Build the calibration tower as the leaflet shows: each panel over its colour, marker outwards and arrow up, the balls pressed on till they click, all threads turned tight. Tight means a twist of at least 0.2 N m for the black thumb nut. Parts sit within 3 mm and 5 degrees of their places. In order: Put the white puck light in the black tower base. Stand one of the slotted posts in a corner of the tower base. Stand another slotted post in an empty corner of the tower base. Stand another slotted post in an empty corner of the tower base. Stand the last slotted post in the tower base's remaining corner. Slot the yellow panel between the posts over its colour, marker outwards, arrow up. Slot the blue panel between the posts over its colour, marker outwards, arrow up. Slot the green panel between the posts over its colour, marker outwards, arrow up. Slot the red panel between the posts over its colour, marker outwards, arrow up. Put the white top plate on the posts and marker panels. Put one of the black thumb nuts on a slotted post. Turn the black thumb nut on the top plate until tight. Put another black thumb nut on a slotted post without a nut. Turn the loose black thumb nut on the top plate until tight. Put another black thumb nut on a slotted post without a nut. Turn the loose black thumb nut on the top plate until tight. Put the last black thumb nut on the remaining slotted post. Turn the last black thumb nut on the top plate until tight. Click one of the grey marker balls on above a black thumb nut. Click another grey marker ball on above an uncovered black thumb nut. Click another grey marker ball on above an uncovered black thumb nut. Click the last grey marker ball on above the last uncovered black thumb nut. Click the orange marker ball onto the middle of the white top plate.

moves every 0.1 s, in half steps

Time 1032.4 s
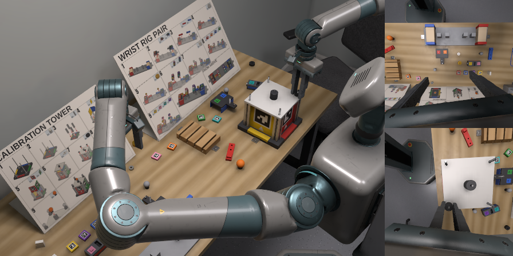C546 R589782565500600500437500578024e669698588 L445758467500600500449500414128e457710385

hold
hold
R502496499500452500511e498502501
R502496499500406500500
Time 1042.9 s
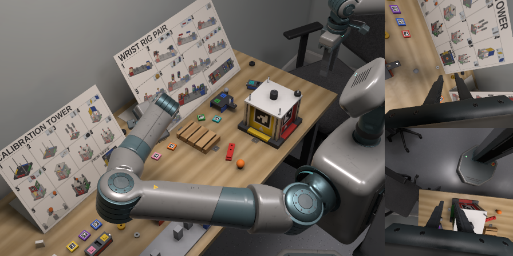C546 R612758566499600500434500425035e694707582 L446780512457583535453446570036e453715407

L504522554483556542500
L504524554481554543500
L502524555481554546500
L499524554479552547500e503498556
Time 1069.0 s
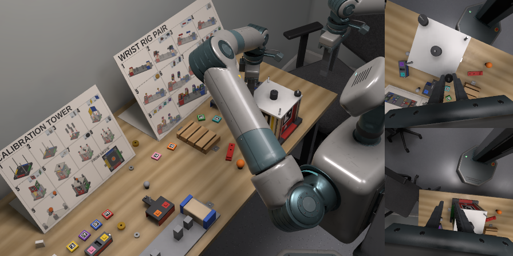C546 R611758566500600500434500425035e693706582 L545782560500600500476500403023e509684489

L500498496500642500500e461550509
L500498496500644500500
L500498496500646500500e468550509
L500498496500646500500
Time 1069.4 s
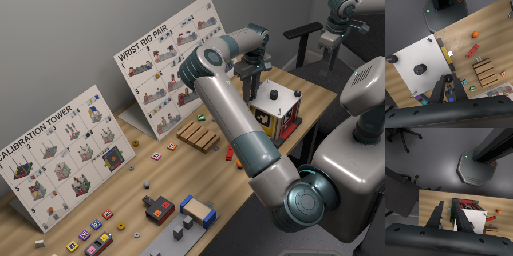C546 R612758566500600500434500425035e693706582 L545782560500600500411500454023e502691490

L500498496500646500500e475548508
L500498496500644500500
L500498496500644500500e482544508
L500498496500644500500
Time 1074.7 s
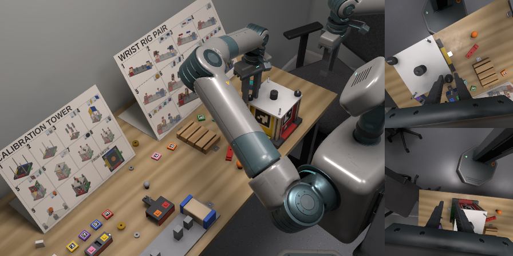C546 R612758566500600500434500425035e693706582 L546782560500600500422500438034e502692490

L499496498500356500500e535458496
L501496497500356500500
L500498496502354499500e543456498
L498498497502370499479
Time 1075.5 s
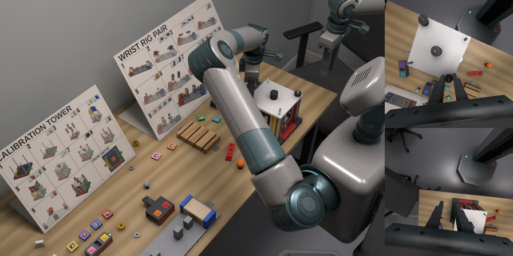C546 R612758566500600500434500425035e693706582 L546782560500600500476500403024e508684489

L500496496500644500500e461552509
L500496496500646500500
L500496496500644500500e470548508
L500496496500644500500
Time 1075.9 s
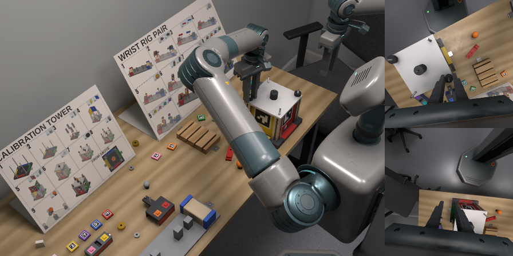C546 R612758566500600500434500425035e693706582 L546782560500600500411500454024e502692490

L500496496500644500500e477546509
L500496496500644500500
L500496496500644500500e483540507
L500496496500644500500
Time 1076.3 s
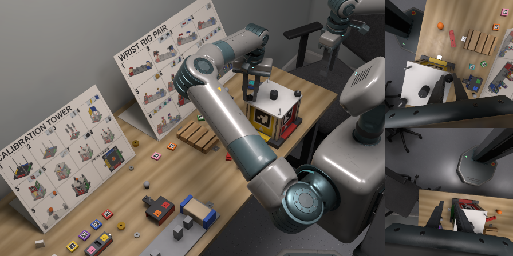C546 R612758566500600500434500425035e693706582 L546782560500600500403500525024e498699491

L500496496500646500500e486540508
L500496496500646500500
L500496496500646500500e491536508
L500496496500644500500
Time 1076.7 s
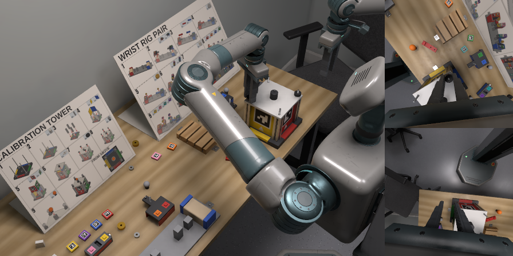C546 R612758566500600500434500425035e693706582 L545782560500600500465500594024e495706492

L500496496500644500500e492534507
L500496496500644500500
L500496496500644500500e494530506
L500496496500646500500
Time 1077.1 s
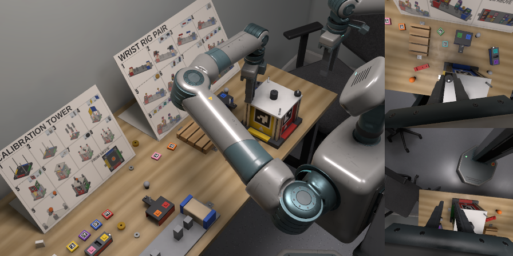C546 R612758566500600500434500425035e693706582 L545782560500600500546500589024e494711493

L500496496500646500500e495526503
L500496496500646500500
L500496496500644500500e499522505
L500496496500644500500
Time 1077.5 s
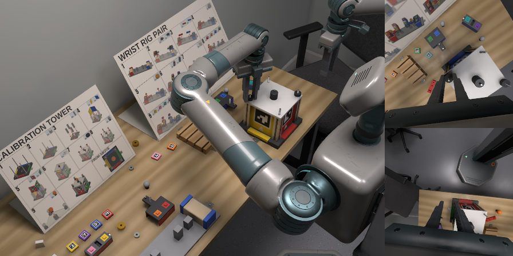C546 R612758566500600500434500425035e693706582 L546782560500600500597500524024e493716493

L500496496500644500500e498522504
L500496496500638500500
L500496496500598500500
L500496496500554500500
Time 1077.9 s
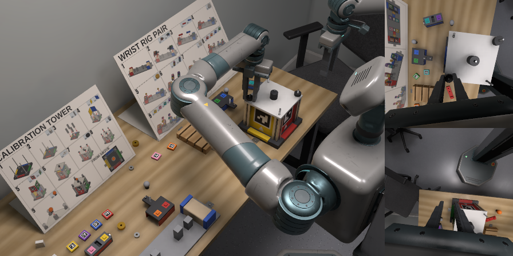C546 R612758566500600500434500425035e693706582 L546782560500600500589500455024e492719494

hold
hold
hold
hold
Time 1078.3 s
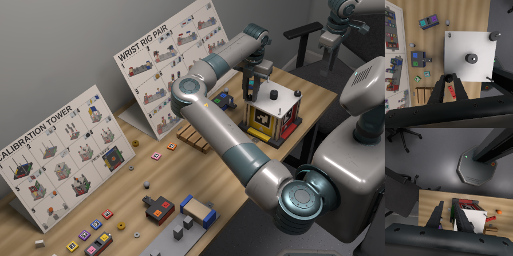C546 R612758566500600500434500425035e693706582 L546782560500600500587500450024e492720494

L500496496500452500510e504488500
L500496496500404500500
L500496496500368500500
L501498497500356500500e506478499
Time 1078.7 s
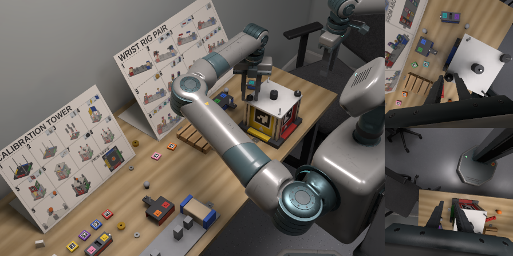C546 R611758566500600500434500425035e693706582 L545782560500600500600500501034e492717493

L501498497500354500500
L501498497500354500500
L501498497500354500500e505478497
L501498497500354500500
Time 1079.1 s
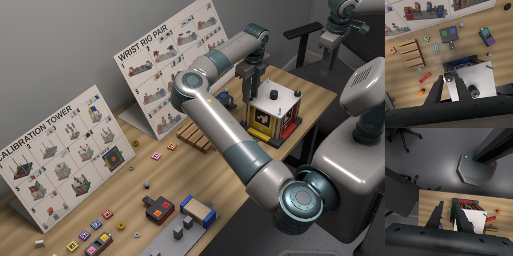C546 R612758566500600500434500425035e693706582 L545782560500600500565500576034e493714493

L501498497500354500500e511470498
L501498497500352500500
L500498496500352500500e510470497
L500496496500354500500
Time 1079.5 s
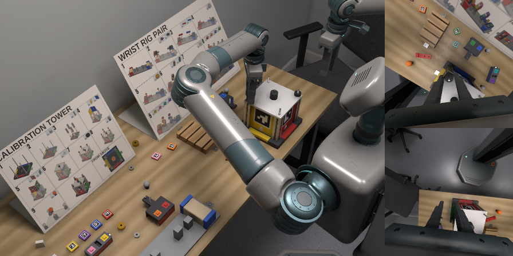C546 R612758566500600500434500425035e693706582 L546782560500600500484500599034e494708492

L500498496500354500500e512468497
L499498498500354500500
L499498498500354500500e517466497
L499496498500354500500
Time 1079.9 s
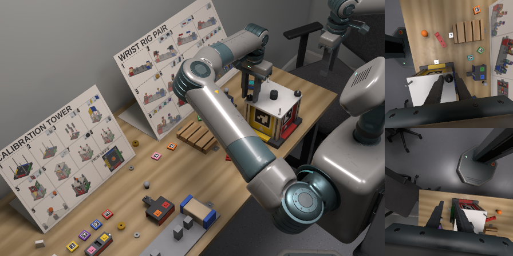C546 R612758566500600500434500425035e693706582 L545782560500600500415500553034e496703491

L501496497500352500500e520464498
L501496497500352500500
L500498496500354500500e524460497
L500498496500354500500
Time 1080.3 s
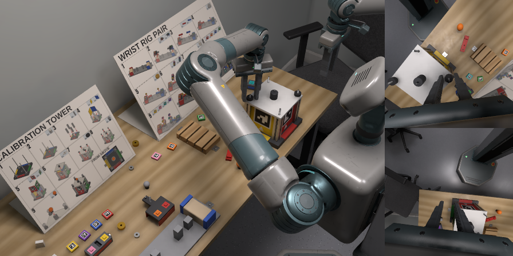C546 R612758566500600500434500425035e693706582 L545782560500600500404500471034e500696491

L501498497500354500500e530458496
L499498498500368500479
L499498498502448499500
L498498497500540500500e490516503
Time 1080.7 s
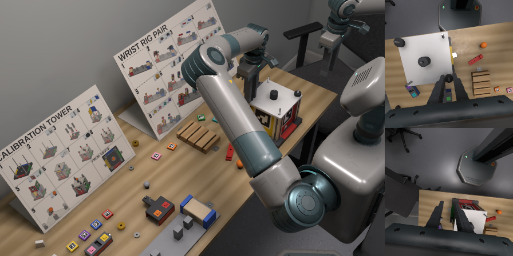C546 R612758566500600500434500425035e693706582 L546782560500600500438500422025e504690490

L498498497500608500500
L498498497500636500500e476542507
L498498497500644500500
L498498497500646500500e479546508
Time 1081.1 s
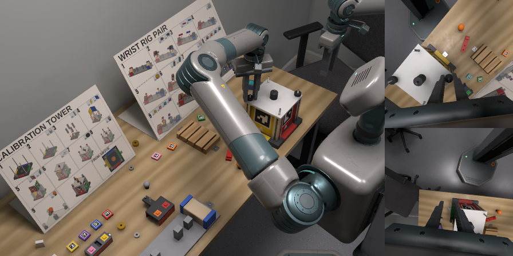C546 R612758566500600500434500425035e693706582 L546782560500600500402500479024e500696490

L499498498500646500500
L501498497500646500500e483542507
L501498497500646500500
L501498497500646500500e487538505
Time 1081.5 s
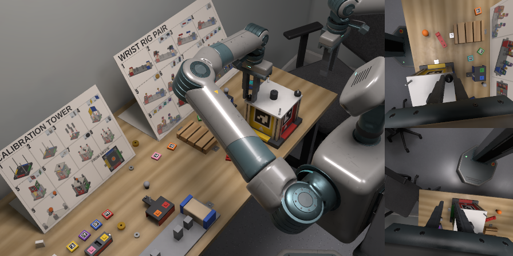C546 R611758566500600500434500425035e693706582 L545782560500600500420500560024e496703491

L501498497500646500500
L501496497500646500500e491534505
L500496496500648500500
L500496496500648500500e494528506
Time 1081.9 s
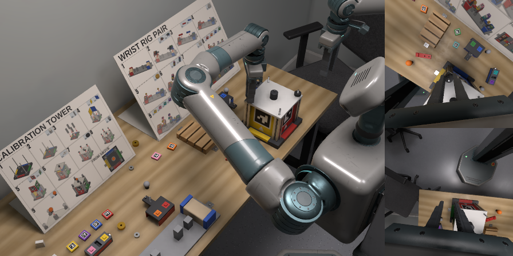C546 R612758566500600500434500425035e693706582 L545782560499600500504500600024e494709492

L501496495499648498500
L501496495499646498500e493530504
L501496495500646500500
L501496495500646500500e496528505
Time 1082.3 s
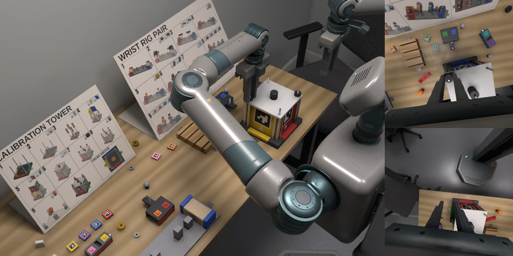C546 R612758566500600500434500425035e693706582 L545782561500600500571500571024e493714493

L501496495500648500500
L501496495500648500500e499522505
L500496493500646500500
L500496493500638500500
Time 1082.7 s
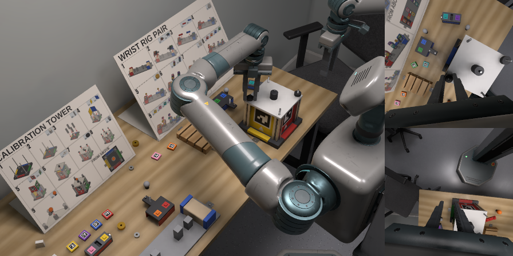C546 R612758566500600500434500425035e693706582 L546782561500600501598500483024e492718493

L499496494498600501500
hold
L499496494
hold
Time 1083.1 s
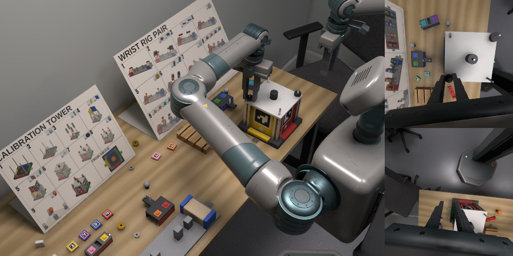C546 R612758566500600500434500425035e693706582 L546782561500600501587500451024e492720494

hold
hold
L499496494498452501510e504488500
L499496494498404501500
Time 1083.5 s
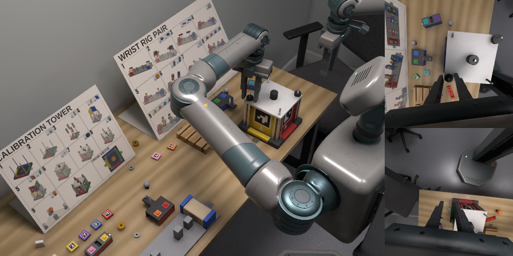C546 R612758566500600500434500425035e693706582 L545782560500600500590500456034e492720494

L500496496500368500500e507478500
L501498497500358500500
L501500497500354500500e506476499
L501498497500354500500
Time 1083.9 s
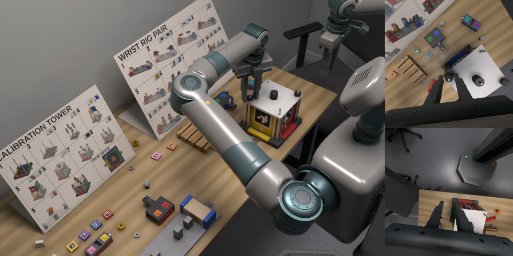C546 R612758566500600500434500425035e693706582 L545782560500600500590500543034e492716493

L499498498500354500500e509474499
L501498497500354500500
L501498497500354500500e512472500
L501496497500354500500
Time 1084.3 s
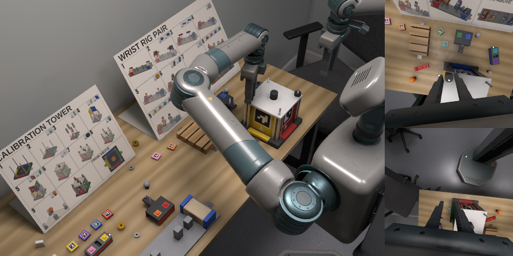C546 R612758566500600500434500425035e693706582 L546782560500600500527500596034e494711493

L500498496500354500500
L500498496500352500500e511472498
L500498496500352500500
L499496498500354500500e515466498
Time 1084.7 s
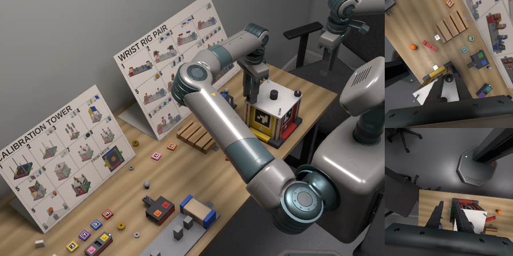C546 R612758566500600500434500425035e693706582 L545782560500600500454500589034e495706492

L501498497500354500500
L499498498500354500500e517466497
L501498497500354500500
L498496497500354500500e521462497
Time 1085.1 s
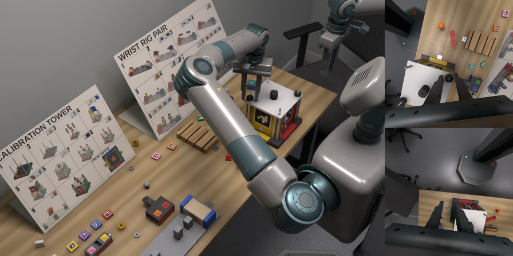C546 R612758566500600500434500425035e693706582 L546782560500600500401500513034e498700491

L500498496500352500500
L501496497502352499500e526458496
L501498497502354499500
L499496498500370500478e528462497
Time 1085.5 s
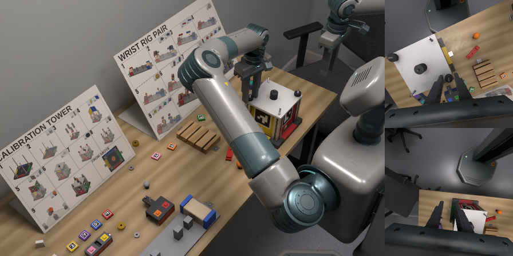C546 R612758566500600500434500425035e693706582 L546782560500600500425500434033e501693490

L499498498500450500500
L498498497500542500500
L498498497500610500500e478538506
L498498497500640500500
